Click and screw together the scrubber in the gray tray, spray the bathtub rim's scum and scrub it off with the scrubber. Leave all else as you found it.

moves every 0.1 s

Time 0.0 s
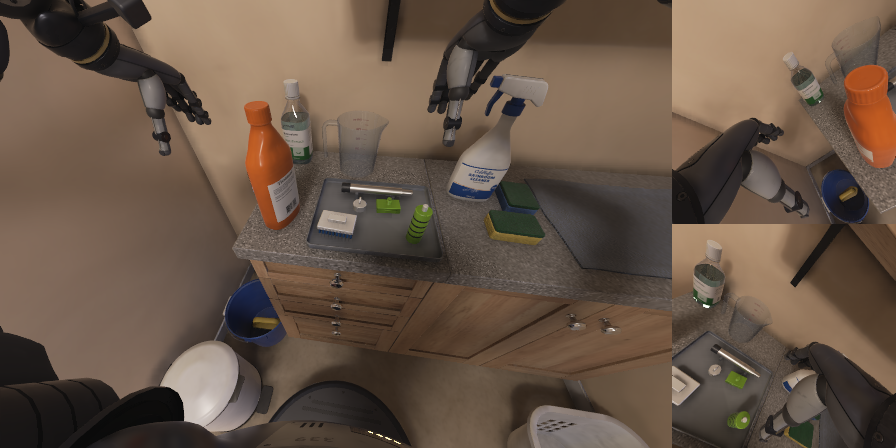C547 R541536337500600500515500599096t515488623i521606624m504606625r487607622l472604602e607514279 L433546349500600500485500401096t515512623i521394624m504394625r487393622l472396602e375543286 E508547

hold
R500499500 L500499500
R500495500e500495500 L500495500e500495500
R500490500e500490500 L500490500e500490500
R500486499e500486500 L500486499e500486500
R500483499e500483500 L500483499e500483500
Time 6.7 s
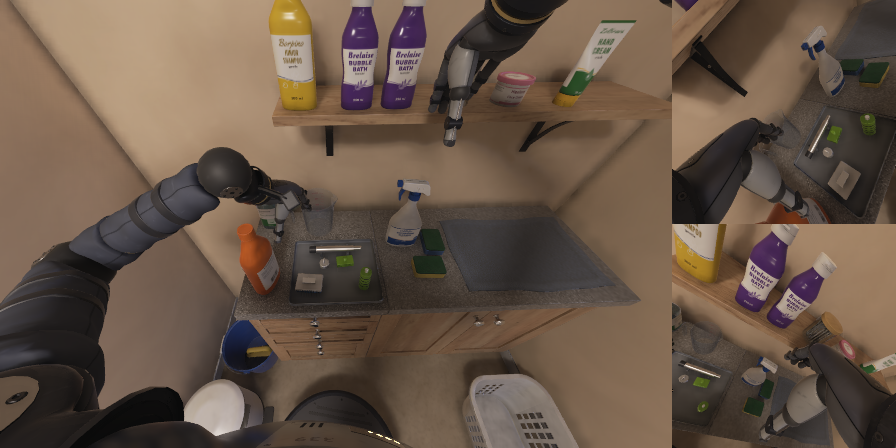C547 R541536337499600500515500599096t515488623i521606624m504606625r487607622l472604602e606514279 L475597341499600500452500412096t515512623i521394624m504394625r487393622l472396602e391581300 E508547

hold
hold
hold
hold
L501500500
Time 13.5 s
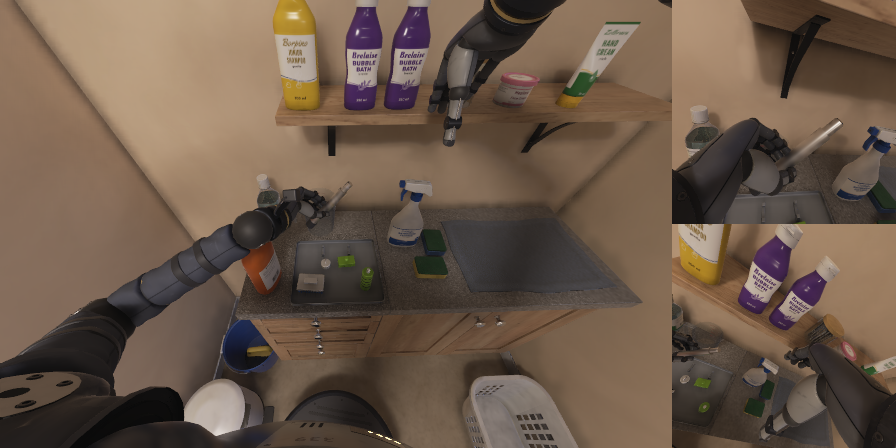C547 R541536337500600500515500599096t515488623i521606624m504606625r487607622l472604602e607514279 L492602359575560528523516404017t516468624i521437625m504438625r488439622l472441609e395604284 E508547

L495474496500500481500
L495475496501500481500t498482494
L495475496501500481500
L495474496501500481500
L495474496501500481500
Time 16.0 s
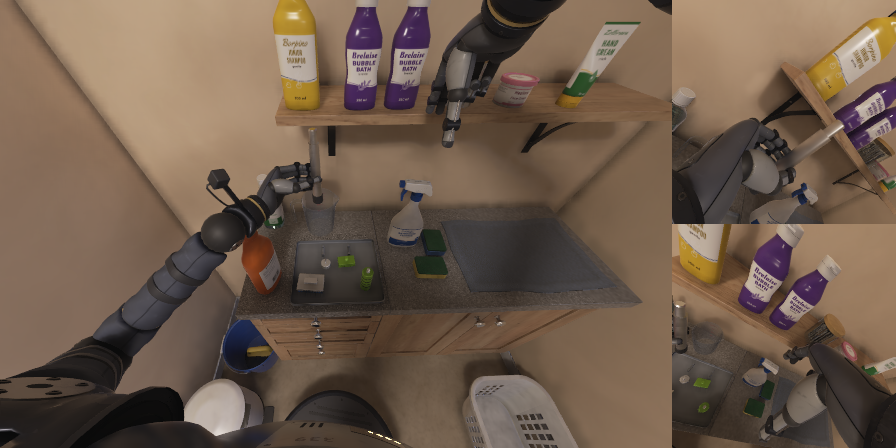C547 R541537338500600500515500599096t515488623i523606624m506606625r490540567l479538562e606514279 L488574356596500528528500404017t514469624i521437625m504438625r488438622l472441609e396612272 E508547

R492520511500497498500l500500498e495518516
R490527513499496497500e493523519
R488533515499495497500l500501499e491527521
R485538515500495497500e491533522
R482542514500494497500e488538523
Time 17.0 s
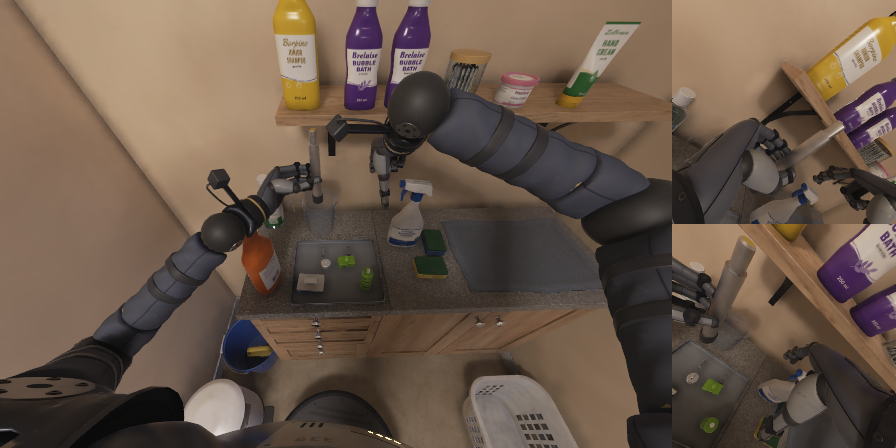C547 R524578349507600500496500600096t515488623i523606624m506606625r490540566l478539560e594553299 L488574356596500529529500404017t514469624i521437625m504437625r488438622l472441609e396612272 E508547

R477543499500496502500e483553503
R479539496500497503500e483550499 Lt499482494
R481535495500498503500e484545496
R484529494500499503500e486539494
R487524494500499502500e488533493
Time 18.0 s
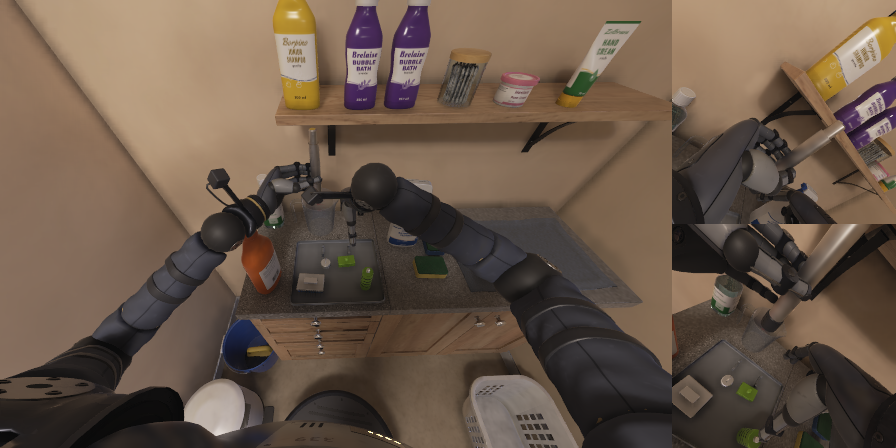C547 R509604346500600500490500599096t515488623i523606624m506606625r490540566l478539560e582587297 L488574356596500529529500404017t514469624i521437625m504438625r488438622l472441609e396612272 E508547

hold
hold
R500521504t500507501i500489501m500492500
R500542508t500512501i500485501m500488500
R500552508t500512501i501487500m500488500
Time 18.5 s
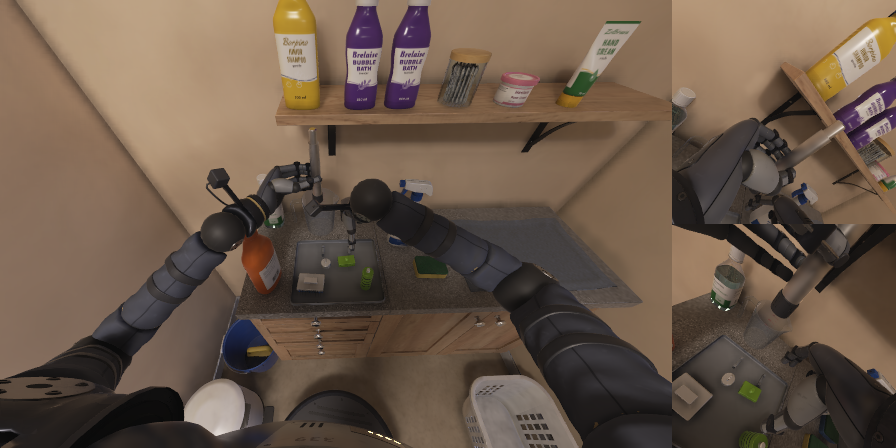C547 R509615348500600499490501599083t515497624i523593625m506597625r490540566l478539560e583591294 L488574356596500529529500404017t514469624i521437625m504438625r488438622l472441609e396612272 E508547

R500551509501501500500t500513500i501489500m500488500
R499550508t500512500i500488500m500488500e500517488
R499550508t500513500i500488500m500488500e499515489
R500550509t500510500i500495500m500489500e497516489 Lt500482494
R500547508t500504500i500497500m500495500e495516490
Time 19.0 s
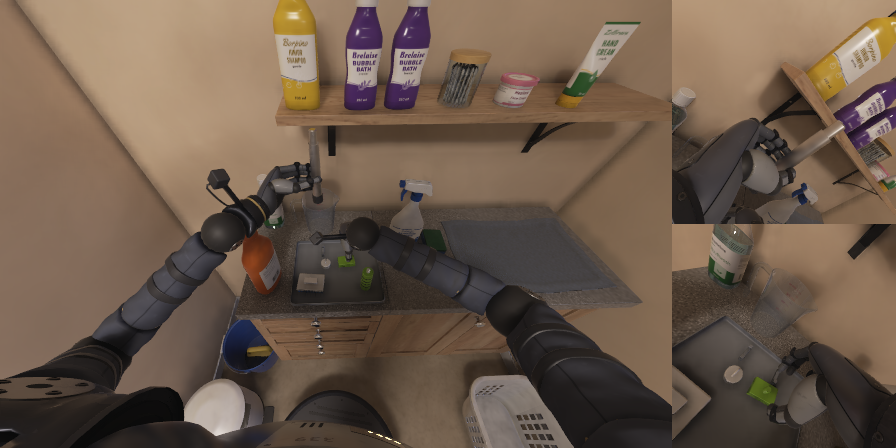C547 R509643353500600500491500600050t515514624i524579625m506579625r490540566l478539560e581601288 L488574356596500529529500404017t514469624i521437625m504438625r488438622l472441609e396612272 E508547

R500529504t500503500m501497500e497509494
R500510501t500503500i500496500m500498500
Rt501515498i499492499m500492498r500501498l501500498
Rt500504500i500498500m500497500r500501500l501500500
Rt500497500i500503500m500502500r500500501
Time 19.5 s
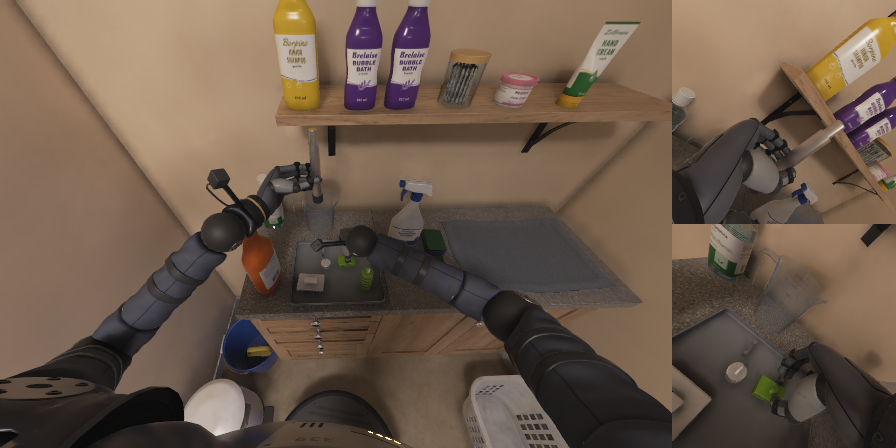C547 R509648354500600500491500600036t516523624i523573625m506574625r490540565l479539559e580603287 L488574356596500529529500404017t515469624i521437625m504438625r488438622l472441609e396612272 E508547

hold
hold
R500500500t499500500i500499500m500499500
R500502500t500501500
R500505500
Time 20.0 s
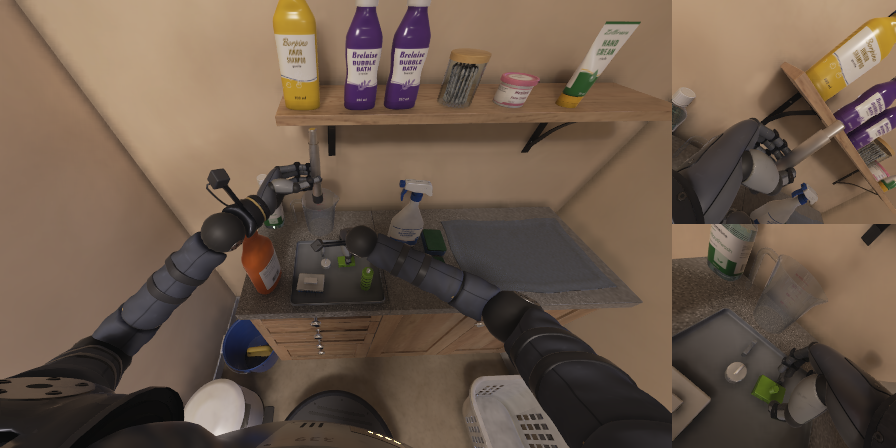C547 R509649354500600500491500600043t515518624i524576625m506576625r490540566l479539560e580603286 L488574356596500528528500404017t515469624i521437625m504438625r488438622l472441609e396612272 E508547

R500506499500499501500
R500505499
R501504500
R500505500
R500505500
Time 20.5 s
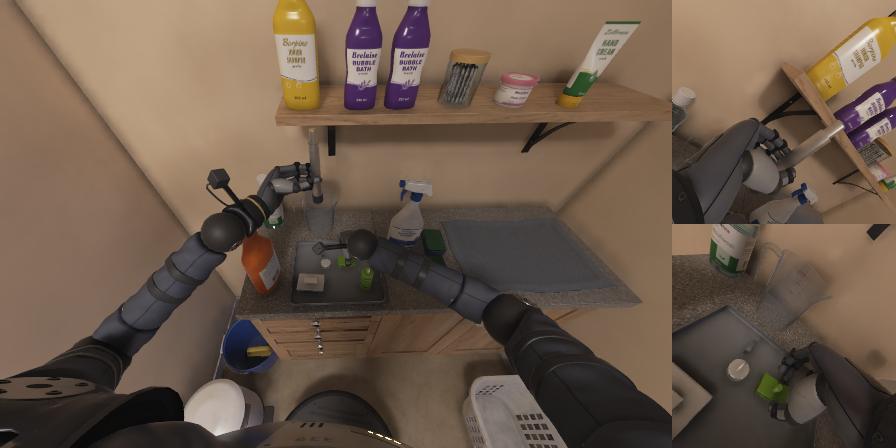C547 R509652354499600500490500599043t515518624i524576625m506576625r490540566l479539560e581604285 L488574356596500529529500404017t515469624i521437625m504438625r488438622l472441609e396612272 E508547

R500505499
R500505499
R500505500
R500505500
R500505500
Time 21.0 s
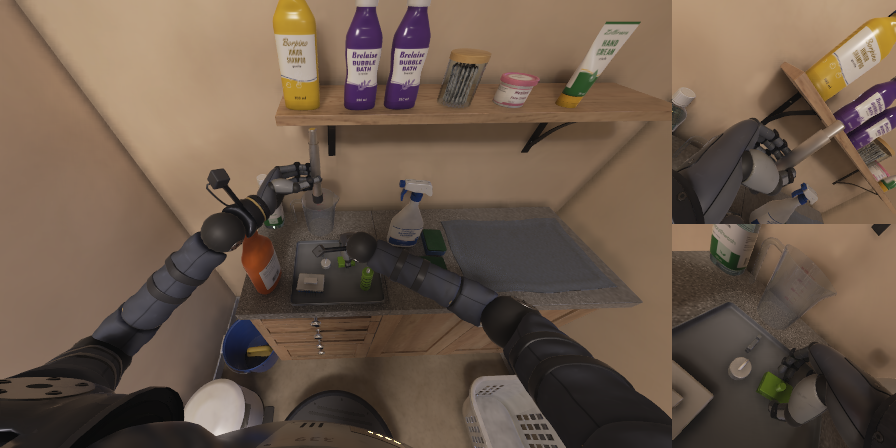C547 R509654354499600501490499599043t515518624i524576625m506575624r490540566l479539560e580605285 L488574356596500529529500404017t515469624i521437625m504438625r488438622l472441609e396612272 E508547

R500500500
hold
Rm500500501
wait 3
Rm501501501
R499501499
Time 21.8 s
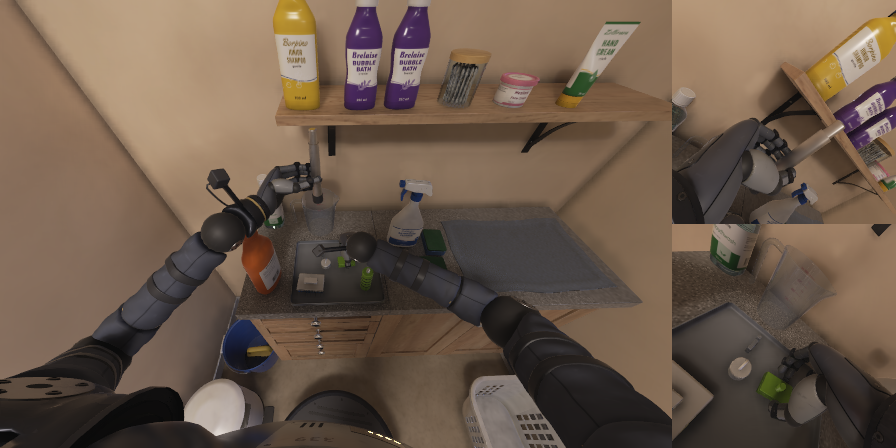C547 R509654354499600500490500599043t515518624i524576625m506575625r490540566l479539560e580605285 L488574356596500529529500404017t515469624i521437625m504438625r488438622l472441609e396612272 E508547

R497501498
R496502498499500499500
R496504499
R498504500m499500499
R499505499
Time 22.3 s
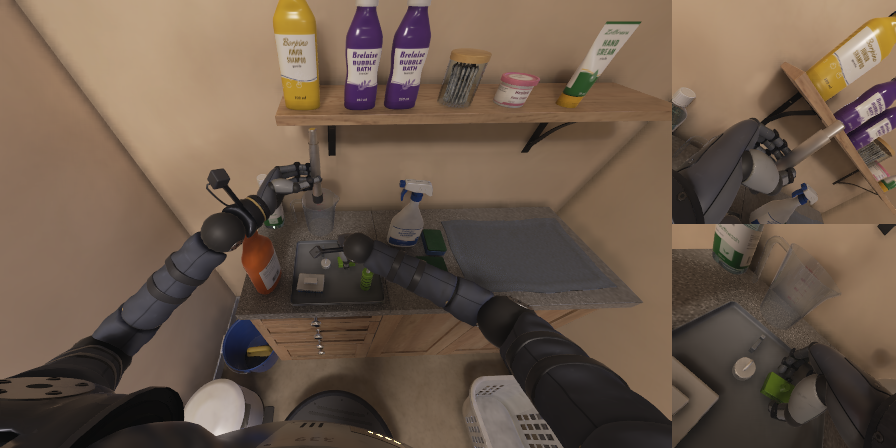C547 R508655353501600500490500599043t515518624i524576625m507576626r490540566l479539560e579606285 L488574356596500529529500404017t515469624i521437625m504438625r488438622l472441609e396612272 E508547

R500505499
R500505500
R500505500
R500505500
R500505500
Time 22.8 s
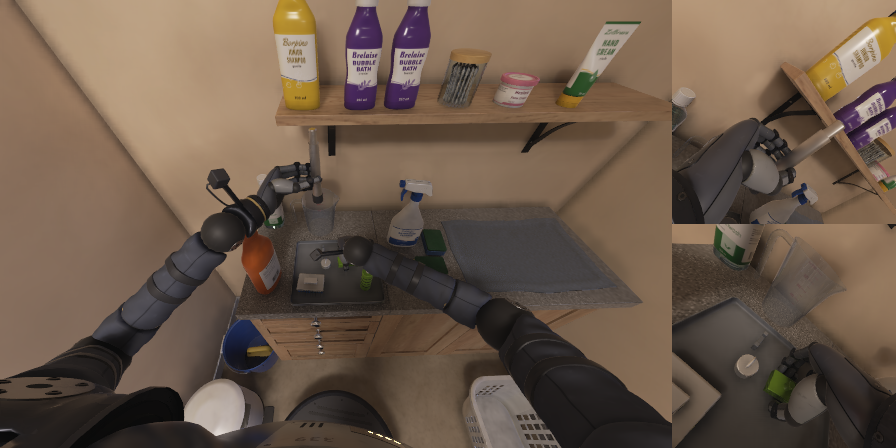C547 R508658353500600500490500599043t515518624i523575625m506576625r490540566l479539560e578607284 L488574356596500529529500404017t515469624i521437625m504438625r488438622l472441609e396612272 E508547

R500506499
R500500500
hold
R500500500
hold
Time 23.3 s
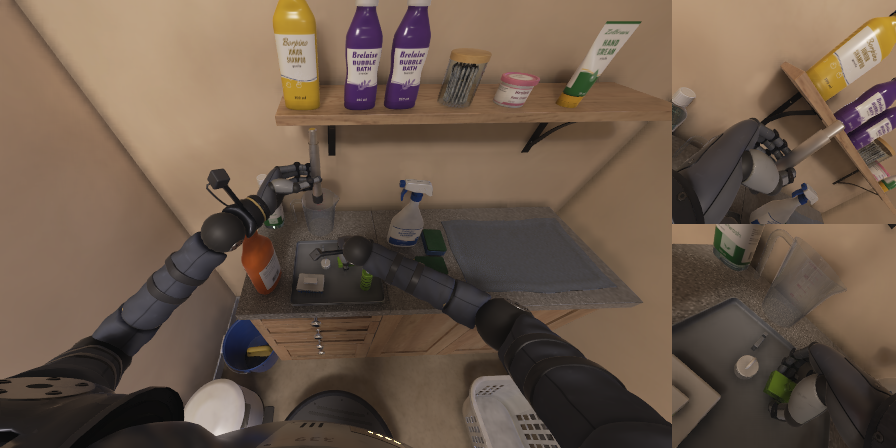C547 R508657353500600500490500599043t515518624i523575625m506576625r490540566l479539560e578607284 L488574356596500529529500404017t515469624i521437625m504438625r488438622l472441609e396612272 E508547

hold
hold
R500499500500499500500t500504500i500496500m500496500 Lt501482495r500504498
R500497499500498501500
Rt500504500i500495500m500496500
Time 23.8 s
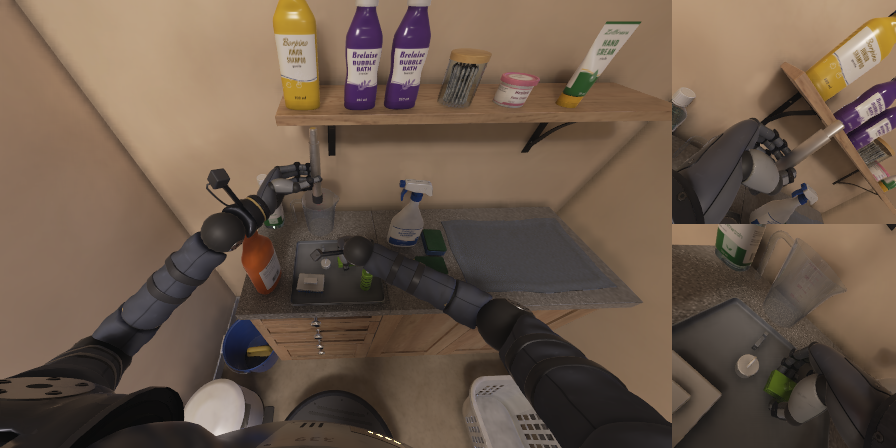C547 R508657353500600500489500599037t515521624i524573625m506573625r490540566l479539560e579607284 L488574356596500529529500404017t515469624i521437625m504438625r487439621l472441609e396612272 E508547

R500499500500499500500t500504500i500496500m500496500
Ri500496500m500496500 Lt500482494i500511496r500502499
Rt500503500i500495500m500496500
Rt500504499i500498499m500498499
Rt501517496i499493498m500494498r500500498l500500498
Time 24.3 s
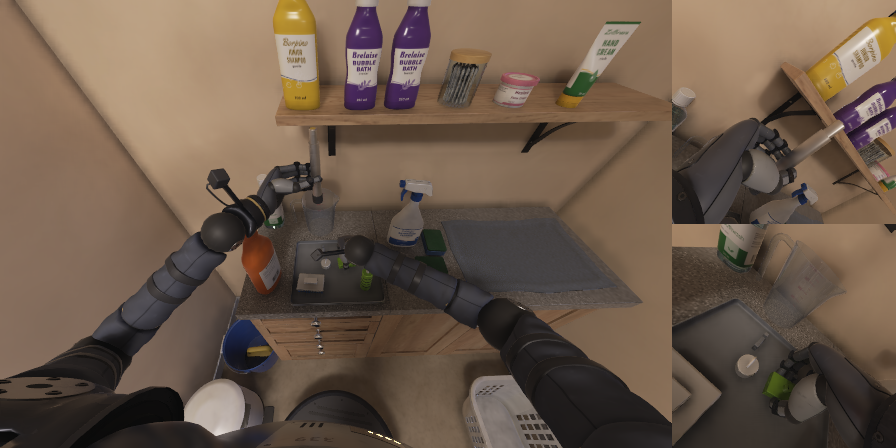C547 R508657353500600500488500599031t515522624i524568625m506569625r490540566l479539560e579606284 L488574356596500529529500404017t515469625i521438625m504438625r487439621l472441609e396612272 E508547

Rt503528491i498489496m500489495r500500497
Rt503530490i498486496m500487495r500500497l500500497
Rt503529490i498485496m500485495r500500497
Rr500500497l501500497
Rr500500497
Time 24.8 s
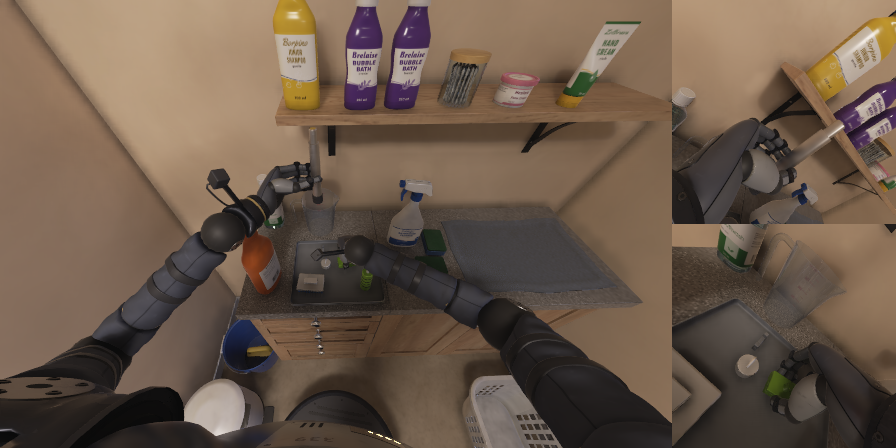C547 R508657353500600500488500599028t515525624i523568625m507568625r490540561l479539556e579607284 L488574356596500529529500404017t515469625i521438625m504438625r487439621l472441609e396612272 E508547

Ri499485496r500500497l501501498
R500496499r500500497l500500498 Lt499481494i500510497m500505498r501501500
R499481499
R498465498500501500500t503529490r500501498l500500498
R488465492501503500500
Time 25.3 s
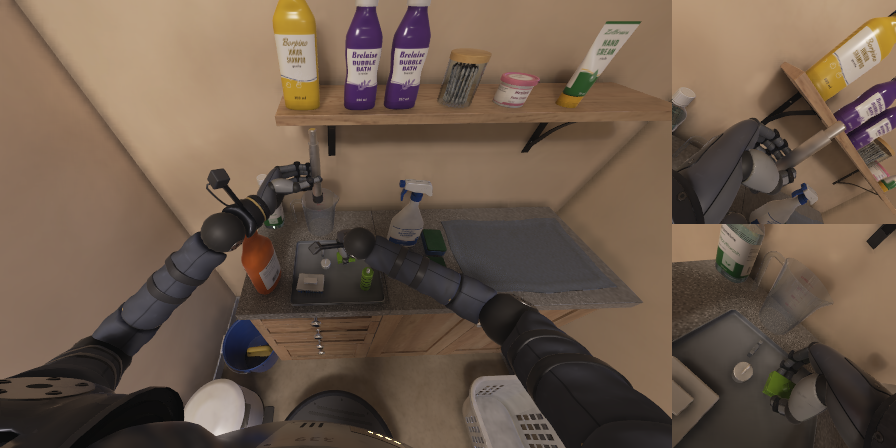C547 R507647352500600500489500599028t515525624i524568625m507568625r491540558l479540553e579605286 L488574356596500528528500404017t515469625i522438625m504438625r488438622l472441609e396612272 E508547

R477475483500505500500
R468487477500506500500r499501499l500501499e476502505
R465496475500506500500e472505503
R464500473500507500500e468508500
R465502473499507500500r500502499l500501499
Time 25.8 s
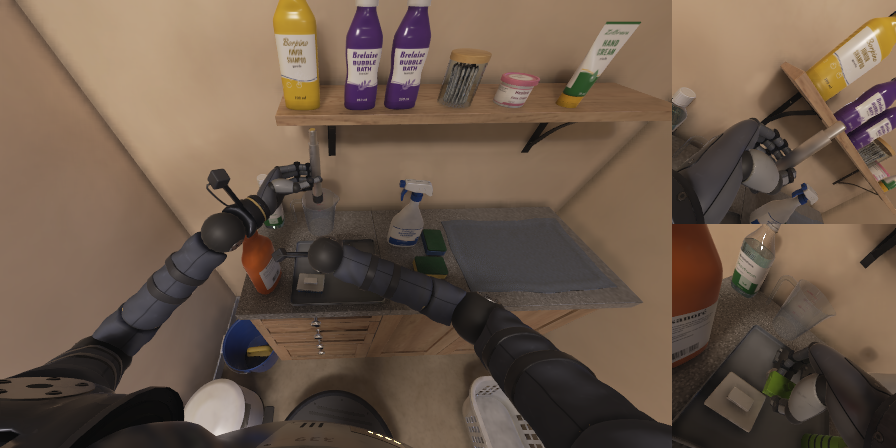C547 R489642340499600500501500600028t515525624i524568625m507568625r490541557l478541552e567607287 L488574356596500529529500404017t515469625i522438625m504438625r488438622l472441609e396612272 E508547

R468507476499506500500e469505499
R473512480500505499500e476499503
R484509488e487497503
R495504497500501500500e496498502
hold
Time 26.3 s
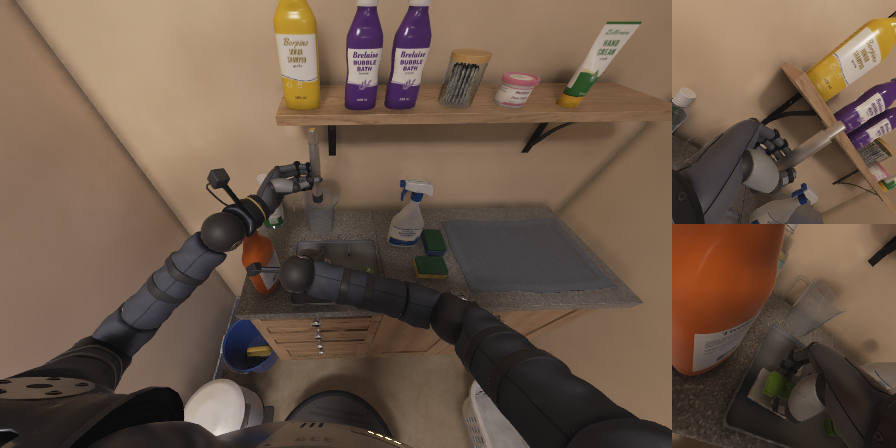C547 R480646333500600500507500600028t515525624i524568625m507568625r490543556l478542551e557607288 L488574356596500529529500404017t515469625i522438625m504438625r488438622l472441609e396612272 E508547

R501500500
hold
hold
R501502500499501500500
R502505501499503499500e499495503
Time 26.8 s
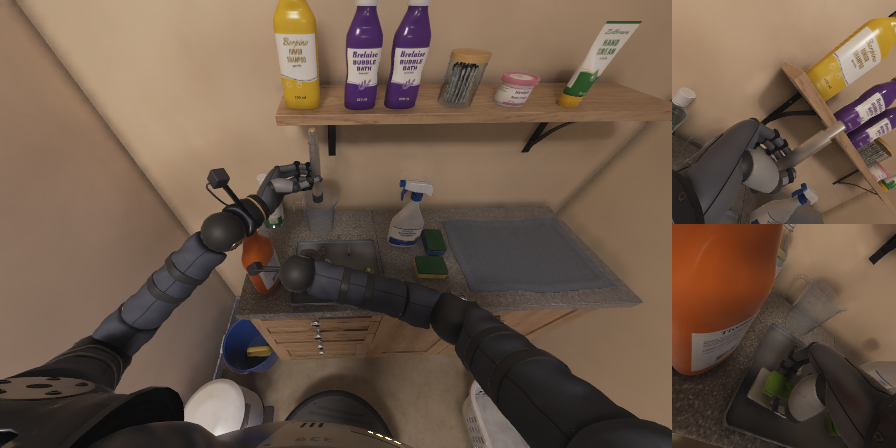C547 R480647333500600499508501600028t515525624i524568625m507568625r490543556l478542551e557607288 L488574356596500528528500404017t515469625i522438625m504438625r488438622l472441609e396612272 E508547

R501507501e499493505
R500506501e501494505
R500507500e501496504
R501506500e502496503
R501504500e501498502
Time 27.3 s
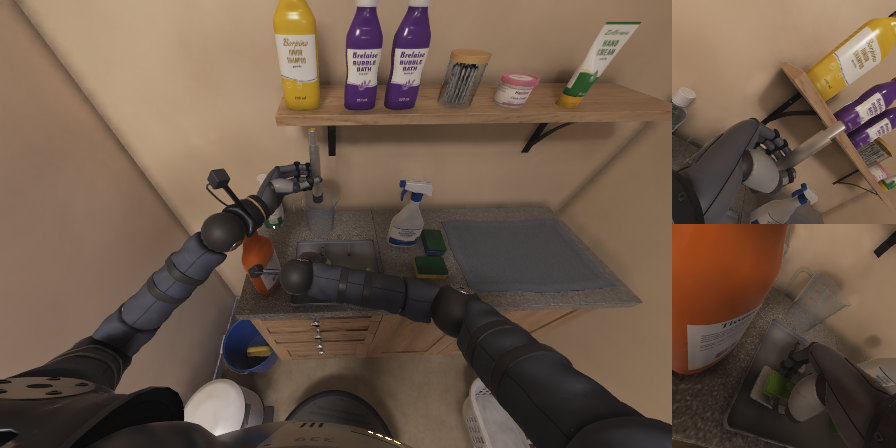C547 R480651333501600499509501600028t515525624i524568625m507568625r490543556l478542551e557604290 L488574356596500528528500404017t515469625i522438625m504438625r488438622l472441609e396612272 E508547

Re500499501
hold
hold
hold
R500503499
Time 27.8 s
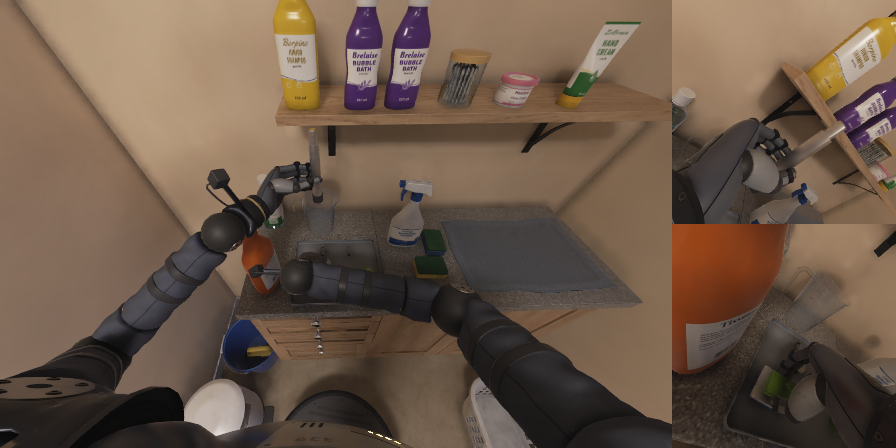C547 R480651333501600499509501600028t515525624i524568625m507568625r490543556l478542551e557604291 L488574356596500528528500404017t515469625i522438625m504438625r488438622l472441609e396612272 E508547

R500506499
R500508500 Lt501481494
R500510500t504529490m498486494
R501512499
R501514499
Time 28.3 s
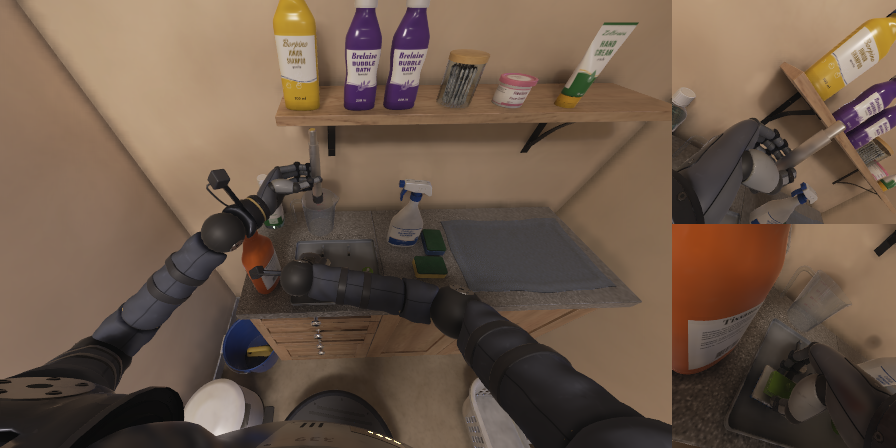C547 R480652334500600500509500600028t515525624i524567625m505568624r490543556l478542551e556605291 L488574356596500529529500404017t515469625i522438625m504438625r488438622l472441609e396612272 E508547

R501514500t503530490
R501515499
hold
hold
R500499501
R503497500498500498500
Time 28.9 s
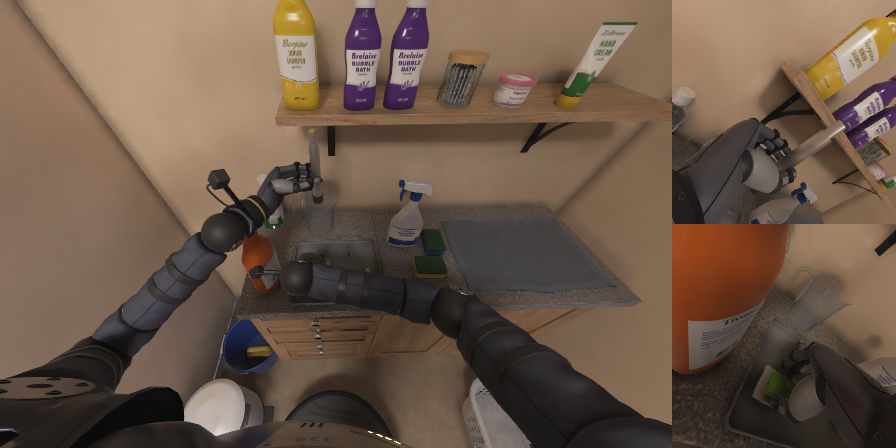C547 R480651334500600499509501600028t515525624i524568625m505568624r490543556l478542551e556605291 L488574356596500529529500404017t515469625i522438625m504438625r488438622l472441609e396612272 E508547

R507498500499496498500
R513498499500490499500
R516499500500487500500
R517499500500487501500
R516499501500487501500
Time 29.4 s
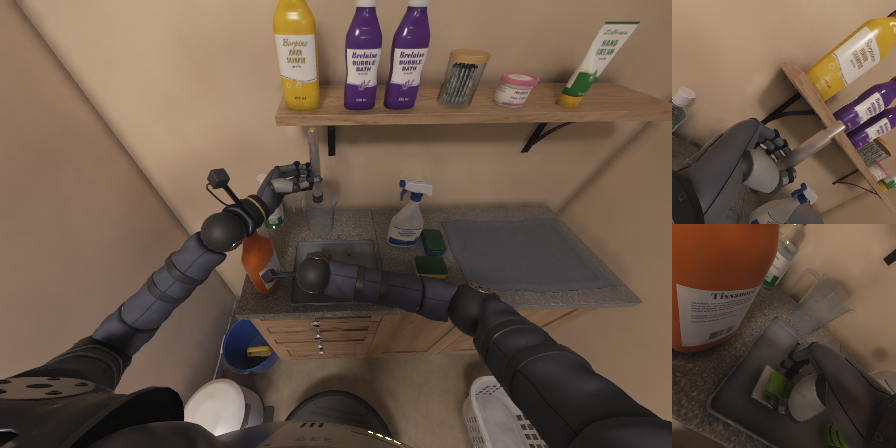C547 R486651334502600499493502600028t515525624i524568625m505568624r490543556l478542551e566603291 L488574356596500528528500404017t515469625i522438625m504438625r488438622l472441609e395612272 E508547

R514500501500487500500
R514500501500488500500e524491501
R515500500500488500500
R516500500500487500500
R516500500499487500500
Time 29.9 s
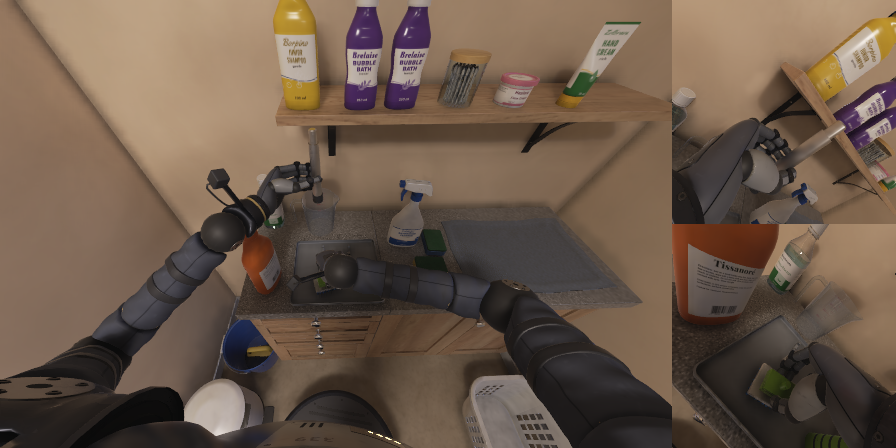C547 R494651334502600499469501595028t515525624i524568625m505568624r490543556l478542551e580599290 L488574356596500528528500404017t515469625i522438625m504438625r488438622l472441609e396612272 E508547

R516500501499487501500
R514500501500488501500
R509500500500493500500
hold
R500500500
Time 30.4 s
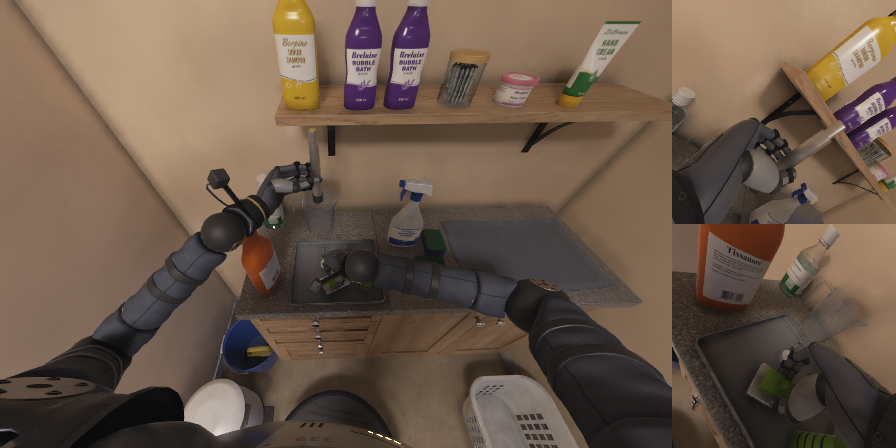C547 R500651334502600499454502589028t515525624i524568625m505568624r490543556l478542551e587596289 L488574356596500528528500404017t515469625i522438625m504438625r488438622l472441609e396612272 E508547

hold
Rt501523493i499488497m501490497
Rt500508498i500496499m500496499
Rt500499500i500501500m500501500
Rt500498500i500502500m499502500
